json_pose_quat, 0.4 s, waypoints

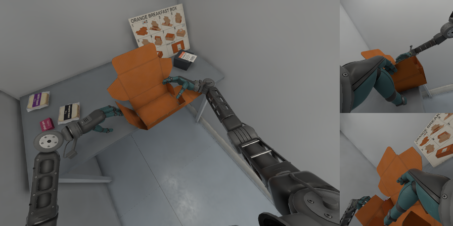R 626 -219 917, -25 97 -4, 94 25 25, 96, tips 15 -12 123, 21 105 124, 4 106 125, -13 108 121. L 547 104 923, 12 -52 -84, -37 77 -52, 77, tips 15 -1 124, 21 -93 125, 4 -93 126, -13 -93 122. Base. Camera 221 -27 1435, 45 -20 -87, -41 -91 0
{"right": {"position": [0.626, -0.219, 0.917], "rotation": [0.492, -0.366, -0.620, -0.488], "gripper": 0.096, "thumb": [0.015, -0.012, 0.123], "index": [0.021, 0.105, 0.124], "middle": [0.004, 0.106, 0.125], "ring": [-0.013, 0.108, 0.121]}, "left": {"position": [0.547, 0.104, 0.923], "rotation": [0.004, -0.199, 0.940, -0.278], "gripper": 0.077, "thumb": [0.015, -0.001, 0.124], "index": [0.021, -0.093, 0.125], "middle": [0.004, -0.093, 0.126], "ring": [-0.013, -0.093, 0.122]}, "base": [0.000, 0.000, 0.000]}

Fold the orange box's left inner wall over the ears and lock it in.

{"right": {"position": [0.621, -0.233, 0.914], "rotation": [0.490, -0.389, -0.605, -0.492]}, "left": {"position": [0.546, 0.104, 0.923], "middle": [0.004, -0.093, 0.125]}}
